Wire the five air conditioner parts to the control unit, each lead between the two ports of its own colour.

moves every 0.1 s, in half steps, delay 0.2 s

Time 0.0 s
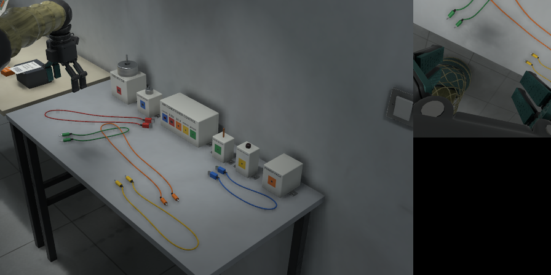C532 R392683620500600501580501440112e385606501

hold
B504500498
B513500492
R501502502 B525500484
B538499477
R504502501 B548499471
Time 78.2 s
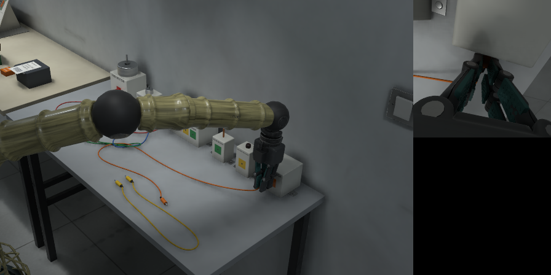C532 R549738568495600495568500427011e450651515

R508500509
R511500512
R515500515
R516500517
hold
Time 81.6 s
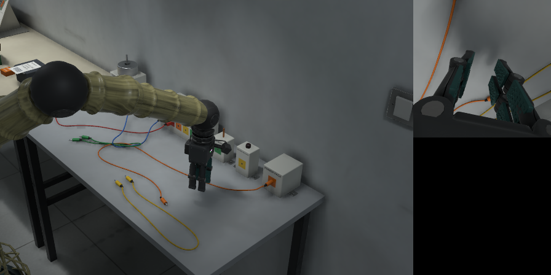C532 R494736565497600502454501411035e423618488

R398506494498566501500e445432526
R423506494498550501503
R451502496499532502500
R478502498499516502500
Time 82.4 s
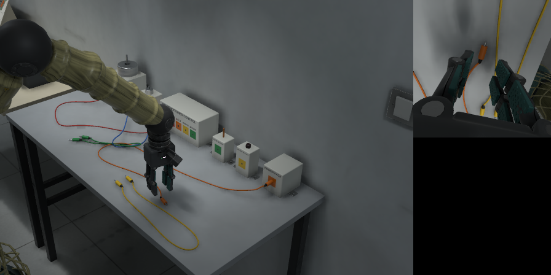C532 R470738563498600503414500448038e409602494

R501500502
hold
R499500502
hold
hold
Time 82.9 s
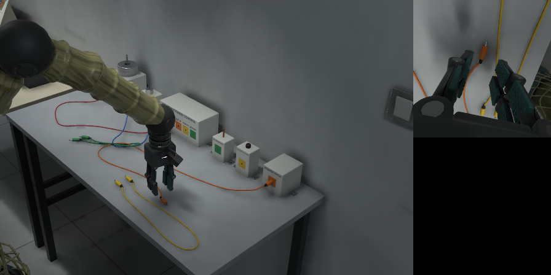C532 R470738563498600503415500448038e410602494

R499510502500500500497
R499522502502500501491
R501536504e523520500
R501542504502498501500e526524503
R499536502
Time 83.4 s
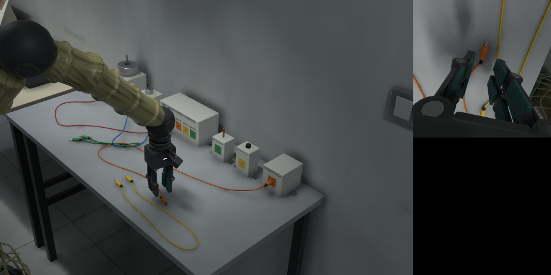C532 R470741564498600504415500448029e412604495

R499522502
R499510502
R498506501
hold
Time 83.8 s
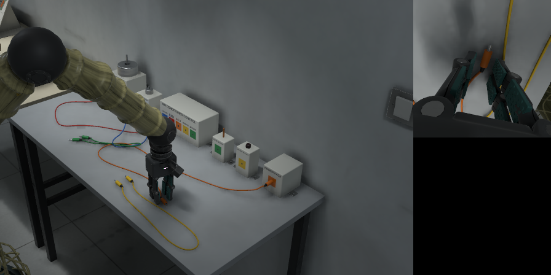C532 R470748564497600504415500447029e416607496

hold
R500502500502500501471
hold
hold
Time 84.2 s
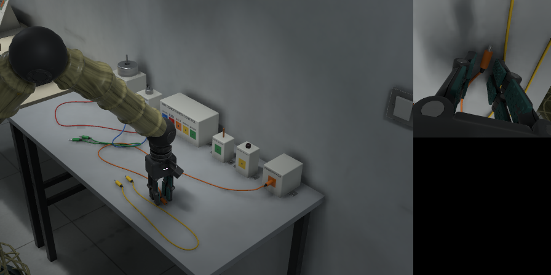C532 R470748564497600504415500447029e416607496

hold
hold
hold
R498492501
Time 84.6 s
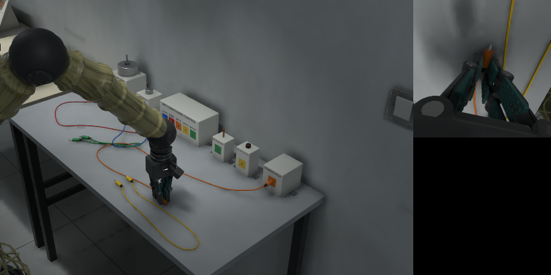C532 R470749564497600505415500447011e416607496

R499480502
R498462508500496500500e486490490
R497452518498488499500e486490490
R496458545498472499500e501500502
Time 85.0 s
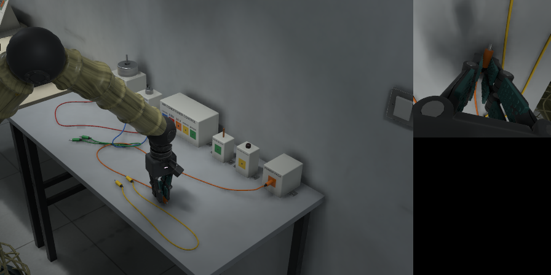C532 R470744565497600505416500446011e414606494

R494472573500454500500
R491482595499438502500
R490486609501428502500e544528544
R488490615502426501500e548532549
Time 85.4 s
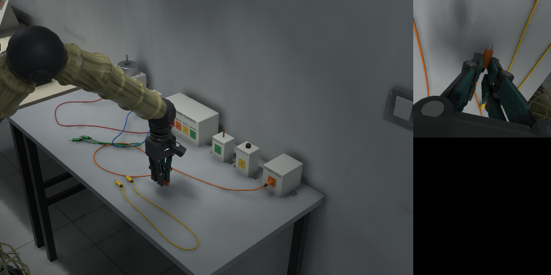C532 R469737579496600502438499422011e417607499

R488490613502426501500e546530557
R488490613502424501500e542530564
R490490616502424501500e538530569
R490490616502426501500e535528574
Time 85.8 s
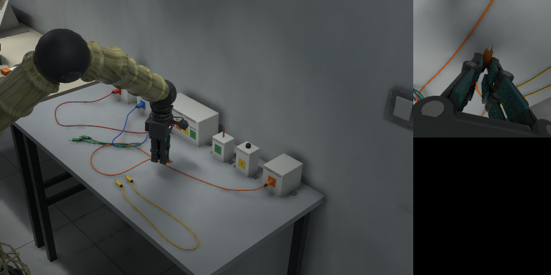C532 R466735604495600500490499401011e427613512

R490490616502426501500e532528578
R489490611502428501500e528528577
R491494604502434501500e524530576
R499506585502448501500
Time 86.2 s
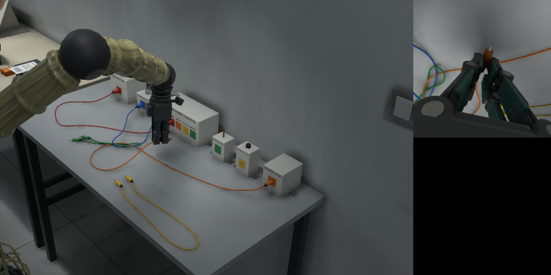C532 R464732629495600497545499411011e434619530

R507520562502466501500
R514530539502484499500
R516534523
R513528512
